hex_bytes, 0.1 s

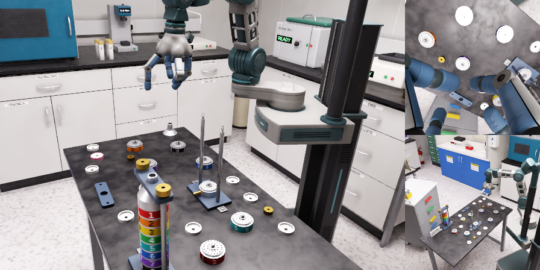R -84 293 1012, -5 100 -2, 30 0 -95, 47, tips 0 -33 128, 7 0 155, 0 33 127, -76 0 158. Base. Camera 573, 2 42 91, 100 -4 0

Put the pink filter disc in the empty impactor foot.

7487928D07FB7DE7C7B538008008007F2800804800800800800800800800800800
